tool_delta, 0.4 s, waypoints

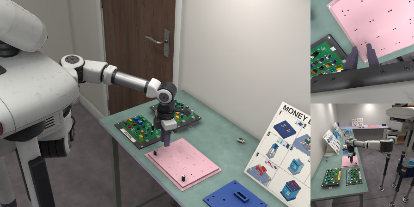R 47 897 1157, 0 100 1, 35 0 -94, 23. Base. Camera 953, 0 53 85, 100 -1 0

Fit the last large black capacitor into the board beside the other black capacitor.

R499665500499500474500 B500500500
